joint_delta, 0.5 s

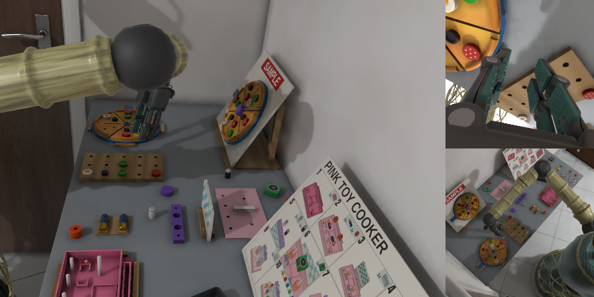R joints 109 27 64 100 -60 -80 -127, 676 -35 66, -29 -4 -95, 16 -99 -1, 35. Torso joints 529. Camera 280 -1102 683, 47 73 -50, 87 -48 11

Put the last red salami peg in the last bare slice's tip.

R528626463574465485452500
